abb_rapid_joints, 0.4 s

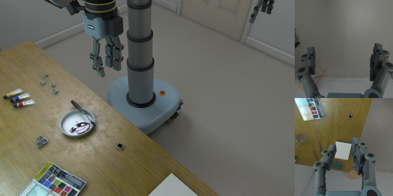R joints 34 48 85 40 -115 -17, 475 -558 1095, 7 -8 -99, -17 98 -10, 33. L joints 26 0 88 0 -114 0, 500 241 941, 0 0 -100, 0 100 0, 104. Torso joints 562. Camera 903 -845 1505, -50 50 -71, 70 71 0
T_ROB_R: MoveAbsJ [33.5,47.5,84.6,40.2,-114.7,-16.8], vmax, fine, tool0;
T_ROB_R: g_MoveTo 33.5;
T_ROB_L: MoveAbsJ [26.2,0.0,88.4,0.0,-114.1,0.0], vmax, fine, tool0;
T_ROB_L: g_MoveTo 103.9;
Set_torso [561.8];

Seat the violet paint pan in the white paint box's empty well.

T_ROB_R: MoveAbsJ [33.3,47.8,85.1,40.8,-114.4,-16.4], vmax, fine, tool0;
T_ROB_L: MoveAbsJ [26.4,0.0,88.6,-0.1,-114.0,0.0], vmax, fine, tool0;
T_ROB_L: g_MoveTo 104.0;
Set_torso [518.9];
